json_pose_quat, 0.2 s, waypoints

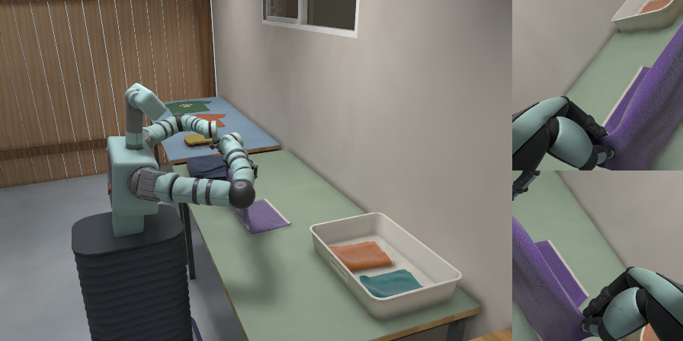R 465 -102 235, -10 1 -100, 97 21 -9, 0, tips 11 24 104, 17 35 103, 3 39 106. L 465 122 209, -10 -1 -100, -97 21 9, 0, tips 13 -26 104, 18 -39 104, 3 -38 105. Base. Camera -70 -1581 939, 33 86 -38, 93 -37 -3
{"right": {"position": [0.465, -0.102, 0.235], "rotation": [0.039, -0.628, -0.777, 0.028], "gripper": 0.000, "thumb": [0.011, 0.024, 0.104], "index": [0.017, 0.035, 0.103], "middle": [0.003, 0.039, 0.106]}, "left": {"position": [0.465, 0.122, 0.209], "rotation": [0.040, 0.627, -0.777, -0.028], "gripper": 0.000, "thumb": [0.013, -0.026, 0.104], "index": [0.018, -0.039, 0.104], "middle": [0.003, -0.038, 0.105]}, "base": [0.000, 0.000, 0.000]}

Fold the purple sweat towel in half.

{"right": {"position": [0.460, -0.102, 0.231], "rotation": [0.040, -0.628, -0.777, 0.028], "thumb": [0.016, 0.057, 0.090], "index": [0.014, 0.020, 0.093], "middle": [0.005, 0.028, 0.099]}, "left": {"position": [0.461, 0.121, 0.203], "rotation": [0.040, 0.627, -0.778, -0.030], "thumb": [0.016, -0.057, 0.090], "index": [0.015, -0.020, 0.094], "middle": [0.004, -0.028, 0.099]}}
